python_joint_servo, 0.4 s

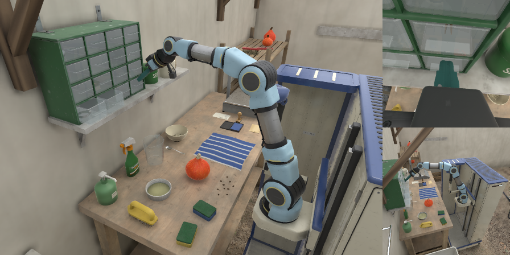R joints 107 18 7 70 10 44 -16, 53 -819 59, 1 -75 -66, -100 -1 0, 0. Torso joints 751. Camera 923 -105 453, -76 -40 -51, -47 89 0
arm.servo_j([1.869, 0.313, 0.122, 1.229, 0.170, 0.769, -0.274])
arm.gripper.move(0.000)
torso.move(0.751)

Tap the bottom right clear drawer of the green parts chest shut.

arm.servo_j([1.909, 0.173, 0.120, 1.381, 0.218, 0.794, -0.320])
arm.gripper.move(0.052)
